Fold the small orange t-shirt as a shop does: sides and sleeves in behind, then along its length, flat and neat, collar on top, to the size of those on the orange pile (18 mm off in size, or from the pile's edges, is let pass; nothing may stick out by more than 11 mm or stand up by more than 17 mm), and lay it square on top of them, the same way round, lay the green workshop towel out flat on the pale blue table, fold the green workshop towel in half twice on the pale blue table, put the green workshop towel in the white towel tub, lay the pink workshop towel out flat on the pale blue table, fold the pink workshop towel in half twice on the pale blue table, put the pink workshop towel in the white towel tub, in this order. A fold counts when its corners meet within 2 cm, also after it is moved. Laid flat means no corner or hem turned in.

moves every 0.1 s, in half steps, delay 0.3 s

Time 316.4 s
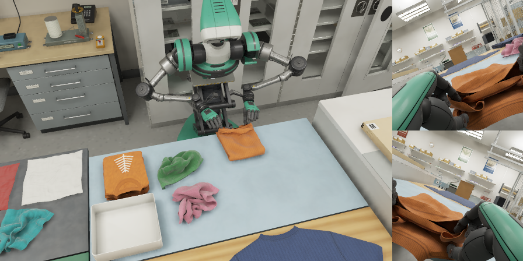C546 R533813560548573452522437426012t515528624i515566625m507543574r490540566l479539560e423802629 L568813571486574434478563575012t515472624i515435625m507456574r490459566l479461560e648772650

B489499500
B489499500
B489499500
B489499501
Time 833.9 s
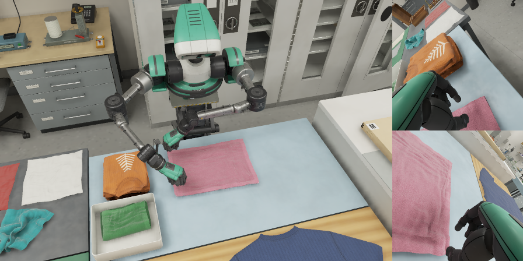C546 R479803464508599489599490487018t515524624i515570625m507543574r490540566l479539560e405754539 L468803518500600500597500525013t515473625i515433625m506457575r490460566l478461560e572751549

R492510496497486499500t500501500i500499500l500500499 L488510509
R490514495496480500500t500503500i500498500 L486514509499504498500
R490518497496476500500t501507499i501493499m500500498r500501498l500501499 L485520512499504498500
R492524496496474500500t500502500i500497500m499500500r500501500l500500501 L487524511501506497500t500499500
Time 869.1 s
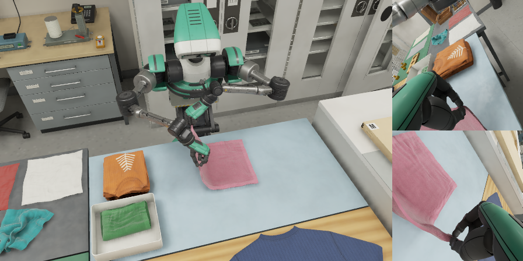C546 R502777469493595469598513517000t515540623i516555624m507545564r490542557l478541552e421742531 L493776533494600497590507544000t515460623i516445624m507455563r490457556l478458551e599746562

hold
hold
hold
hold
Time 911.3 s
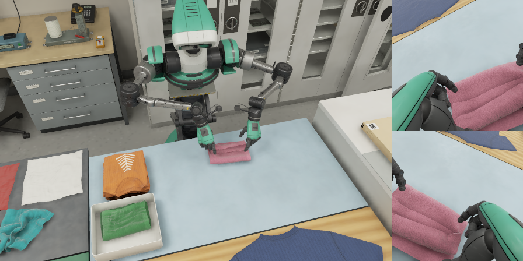C546 R521805522523594526518522404050t515503625i515591626m507544574r490540566l479539559e421747552 L559805527469594515482478596050t515498625i515409626m507457574r490460566l478461559e617761615

hold
hold
hold
R499500503501500502500 L501500502501500497500
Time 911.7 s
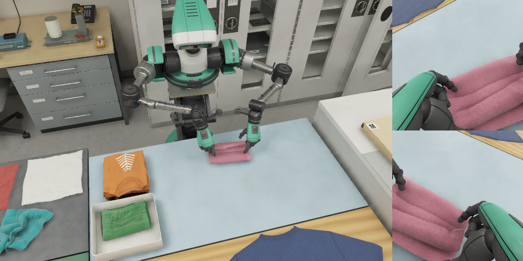C546 R520809523523593528518524405051t515502625i515591626m507544574r490540566l479539559e421748552 L559809528469593518482476595050t515498625i515408626m507457574r490460566l478461559e617762615

R498502505500500504500 L504500505
R495502508498500507500 L507500508502502495500e501492502
R493502511498498507500 L509500512502502493500e504488505
R494500513500498506500 L505498513502502495500
R495500517503498508500 L502500516503500497500
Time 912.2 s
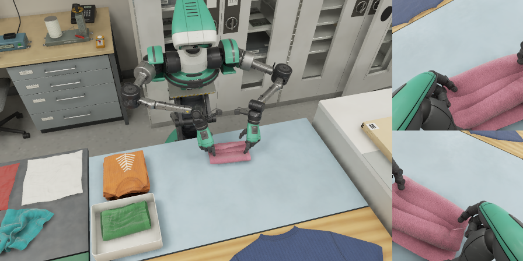C546 R520809523521594528518525405051t515502625i515591626m507544574r490540566l479539559e421748551 L559809528470594519482475595050t515498625i515408626m507457574r490460566l478461559e617762615

R497496516504500505500 L499496515506500498500
R498494518505500502500 L496496518
R497494516504500500500 L495492517504500500500
R497490516504500500500 L495490517504500500500
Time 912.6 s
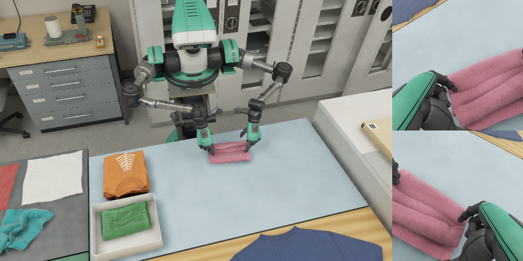C546 R519809526517594529517526405051t515502625i515592626m507544574r490540566l479539559e422747551 L560809531473594521482474595050t515498625i515408626m507457574r490460566l478461559e617760616

R497490516 L497488514
R497488516503500501500 L497490516503500501500
R497488516 L497488516
R497486514 L497488516
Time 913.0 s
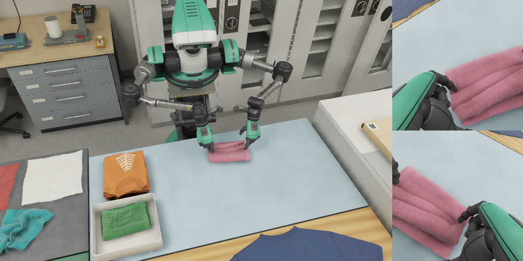C546 R518808529516593532517529406051t515502625i515592626m507544574r490540566l479539559e421746552 L560807535474594524482471594050t515498625i515408626m507457574r490460566l478461559e618760617

R497488516 L497488514
R497490516 L497490514
R495492517 L497490516
R495492517497500499500 L498492518497500499500
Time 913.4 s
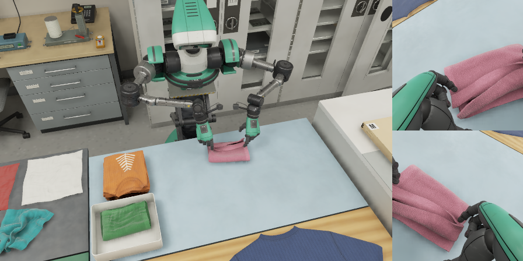C546 R518805532516593532517530406051t515502625i515592626m507544574r490540566l479539559e420745552 L559805538473593524482470594050t515498625i515408626m507457574r490460566l478461559e619759619

R497494516e492492503 L495492517
R497494516e499488503 L495494515
R498496511 L498496511
R499498509498500501500 L499498509
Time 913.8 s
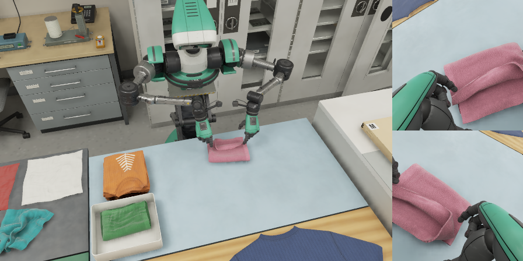C546 R517804535516594531517529406051t515502625i515592626m507544574r490540566l479539559e419745552 L559804541473594523482472594050t515498625i515408626m507457574r490460566l478461559e619758622

L500500506
R499498503
hold
hold
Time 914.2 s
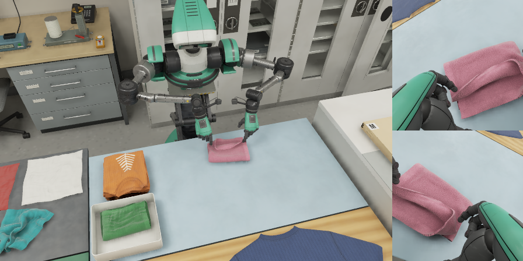C546 R517803538516594530517528405051t515502625i515592626m507544574r490540566l479539559e419743553 L558803543473594523482472594050t515498625i515408626m507457574r490460566l478461559e620757623

hold
R500500496 L499500503498502501500
R502500493501500497500 L498500505
R504498488 L497500510
R505498485500500496500 L498500511
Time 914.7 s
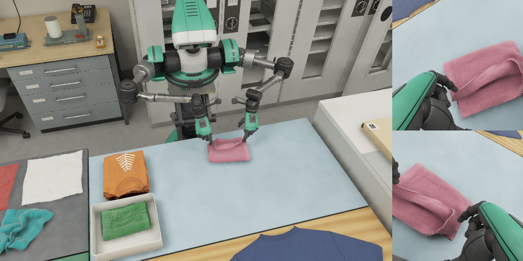C546 R516803537516594530517528405051t515502625i515592626m507544574r490540566l479539559e419743553 L558803543473594523482472594050t515498625i515408626m507457574r490460566l478461559e620757623

R506498483500500496500 L497502514
R506500483500500496500 L497504516
R508498482500500496500 L497502516
R509500484500500496500 L497502516498500501500
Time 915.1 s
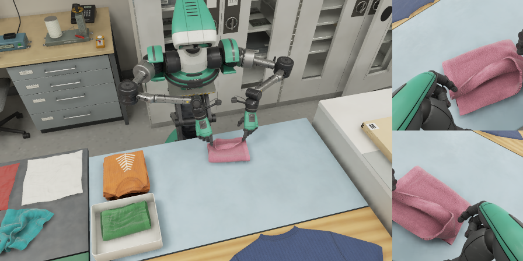C546 R518803535518593531518528406051t515502625i515592626m507544574r490540566l479539559e419744553 L558803545473594522483472595050t515498625i515408626m507457574r490460566l478461559e620757625

R511500483 L499502513
R513502484501502497500 L499504513499500503500
R518504485500502496500 L499502513
R519508487 L500502513500498504500
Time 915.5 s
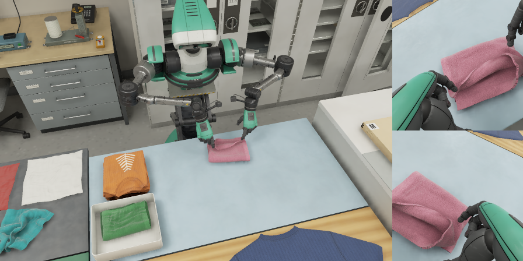C546 R519803531521593531518528406051t515502625i515592626m507544574r490540566l479539559e420745552 L557804548473594522483473595050t515498625i515408626m507457574r490460566l478461559e621756628

R517508489500500496500 L500502513
R518506496 L500502513500498504500
R516506498500502496500 L500502513
R516508503 L500502513500498504500
